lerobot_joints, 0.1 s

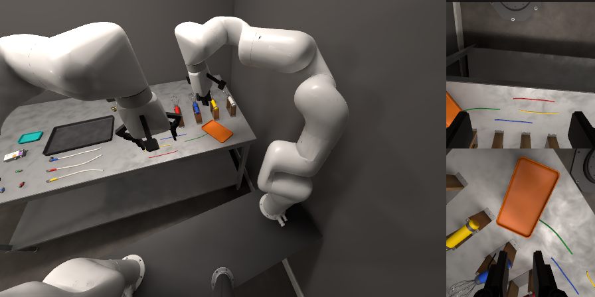R joints -39 18 71 89 -25 90 166, 548 -188 226, 1 -16 -99, -73 67 -12, 25. L joints 37 -16 9 105 3 91 -134, 317 42 291, 0 0 -100, 0 100 0, 89. Camera -34 -29 647, 55 -23 -81, -39 -92 0
{"right_j1.pos": -38.5, "right_j2.pos": 18.5, "right_j3.pos": 70.9, "right_j4.pos": 88.6, "right_j5.pos": -25.5, "right_j6.pos": 89.8, "right_j7.pos": 166.2, "right_grip.pos": 28, "left_j1.pos": 36.7, "left_j2.pos": -16.4, "left_j3.pos": 9.3, "left_j4.pos": 104.9, "left_j5.pos": 2.6, "left_j6.pos": 91.2, "left_j7.pos": -134.3, "left_grip.pos": 100}

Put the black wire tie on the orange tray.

{"right_j1.pos": -25.0, "right_j2.pos": 28.6, "right_j3.pos": 65.3, "right_j4.pos": 79.7, "right_j5.pos": -35.6, "right_j6.pos": 92.9, "right_j7.pos": 161.9, "right_grip.pos": 28, "left_j1.pos": 36.7, "left_j2.pos": -16.3, "left_j3.pos": 9.3, "left_j4.pos": 104.8, "left_j5.pos": 2.6, "left_j6.pos": 91.2, "left_j7.pos": -134.4, "left_grip.pos": 100}
